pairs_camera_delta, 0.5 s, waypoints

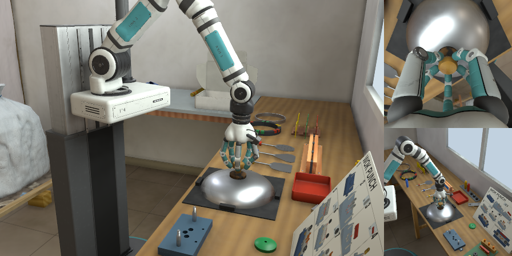R 158 122 1200, -1 95 31, -86 -17 47, 39, tips 0 -28 146, 26 -8 147, 16 22 146, -16 22 147, -26 -9 146. Base. Camera 578, 1 -95 -31

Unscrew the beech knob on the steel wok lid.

position x=-1 y=-2 z=+0 rotation rx=-0.6 ry=+39.2 rz=+12.4 grip=+17 thumb thumb_x=+0 thumb_y=-8 thumb_z=+0 index index_x=+9 index_y=-3 index_z=-1 middle middle_x=+5 middle_y=+7 middle_z=-1 ring ring_x=-5 ring_y=+6 ring_z=-1 little little_x=-7 little_y=-2 little_z=+0 | base forward=+0 left=+0 turn_left=+0.0
